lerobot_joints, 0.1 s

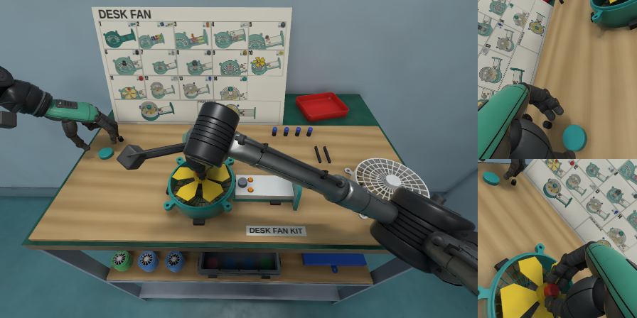R joints 59 13 -64 114 23 -95 55, 442 87 99, 2 3 -100, 94 33 3, 13, tips 14 33 125, 24 61 125, 6 61 126, -10 43 56, -22 42 51. L joints 79 64 -75 68 117 -66 -67, 567 382 60, 0 0 -100, -49 87 0, 51, tips 14 -14 125, 23 -80 126, 6 -80 126, -10 -40 66, -22 -39 59. Torso joints 221. Base. Head 0 40. Camera 150 1 468, 66 0 -75, 0 -100 0
{"right_j1.pos": 58.7, "right_j2.pos": 13.5, "right_j3.pos": -63.8, "right_j4.pos": 114.0, "right_j5.pos": 23.1, "right_j6.pos": -95.0, "right_j7.pos": 55.1, "right_grip.pos": 14, "right_thumb_x.pos": 14.3, "right_thumb_y.pos": 32.7, "right_thumb_z.pos": 124.8, "right_index_x.pos": 24.0, "right_index_y.pos": 61.3, "right_index_z.pos": 125.3, "right_middle_x.pos": 6.4, "right_middle_y.pos": 60.7, "right_middle_z.pos": 125.7, "right_ring_x.pos": -9.9, "right_ring_y.pos": 43.0, "right_ring_z.pos": 56.0, "right_little_x.pos": -21.9, "right_little_y.pos": 42.1, "right_little_z.pos": 50.6, "left_j1.pos": 79.1, "left_j2.pos": 63.6, "left_j3.pos": -75.3, "left_j4.pos": 67.7, "left_j5.pos": 117.1, "left_j6.pos": -66.2, "left_j7.pos": -66.6, "left_grip.pos": 53, "left_thumb_x.pos": 14.5, "left_thumb_y.pos": -14.3, "left_thumb_z.pos": 124.6, "left_index_x.pos": 23.4, "left_index_y.pos": -79.8, "left_index_z.pos": 125.7, "left_middle_x.pos": 6.3, "left_middle_y.pos": -80.0, "left_middle_z.pos": 125.8, "left_ring_x.pos": -10.2, "left_ring_y.pos": -40.1, "left_ring_z.pos": 66.0, "left_little_x.pos": -21.6, "left_little_y.pos": -39.1, "left_little_z.pos": 59.2, "t1.pos": 221.3, "forward.pos": 0.0, "left.pos": 0.0, "turn_left.pos": 0.0, "pan.pos": 0.2, "tilt.pos": 40.0}

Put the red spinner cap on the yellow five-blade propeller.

{"right_j1.pos": 58.7, "right_j2.pos": 13.5, "right_j3.pos": -63.8, "right_j4.pos": 114.0, "right_j5.pos": 23.1, "right_j6.pos": -95.1, "right_j7.pos": 55.2, "right_grip.pos": 0, "right_thumb_x.pos": 14.3, "right_thumb_y.pos": 35.7, "right_thumb_z.pos": 123.8, "right_index_x.pos": 24.0, "right_index_y.pos": 59.3, "right_index_z.pos": 124.3, "right_middle_x.pos": 6.4, "right_middle_y.pos": 58.7, "right_middle_z.pos": 124.7, "right_ring_x.pos": -10.0, "right_ring_y.pos": 43.2, "right_ring_z.pos": 55.9, "right_little_x.pos": -21.5, "right_little_y.pos": 42.1, "right_little_z.pos": 50.5, "left_j1.pos": 79.1, "left_j2.pos": 63.7, "left_j3.pos": -75.3, "left_j4.pos": 67.7, "left_j5.pos": 117.1, "left_j6.pos": -66.2, "left_j7.pos": -66.6, "left_grip.pos": 53, "left_thumb_x.pos": 14.6, "left_thumb_y.pos": -14.1, "left_thumb_z.pos": 124.6, "left_index_x.pos": 23.4, "left_index_y.pos": -80.0, "left_index_z.pos": 125.8, "left_middle_x.pos": 6.3, "left_middle_y.pos": -80.1, "left_middle_z.pos": 125.8, "left_ring_x.pos": -10.2, "left_ring_y.pos": -40.0, "left_ring_z.pos": 66.0, "left_little_x.pos": -21.3, "left_little_y.pos": -39.1, "left_little_z.pos": 58.6, "t1.pos": 221.3, "forward.pos": 0.1, "left.pos": 0.0, "turn_left.pos": 0.0, "pan.pos": 0.2, "tilt.pos": 40.0}
